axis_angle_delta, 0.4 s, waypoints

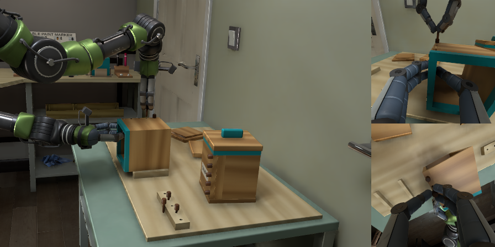R 663 98 998, -4 -12 -99, -38 -91 13, 2, tips 0 -10 145, 12 8 146, -12 10 146. L 590 96 912, 100 8 0, 8 -100 -1, 5, tips 0 11 143, 12 -11 145, -12 -11 145. Base. Camera 312 -1055 1296, 37 89 -28, 93 -37 6

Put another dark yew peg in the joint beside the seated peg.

right position: 0.1 0.0 -1.4; rotation: 0.33 -0.90 0.28 0.2; gripper: 0.0; thumb: 0.0 0.2 -0.1; index: 0.0 0.0 0.0; middle: 0.0 -0.3 -0.1
left position: 0.0 0.0 0.0; rotation: 0.72 -0.01 0.69 0.1; gripper: 0.0; thumb: 0.0 -1.7 -0.7; index: 0.0 1.9 -0.9; middle: 0.0 1.7 -0.8
base: 0.0 0.0 0.0
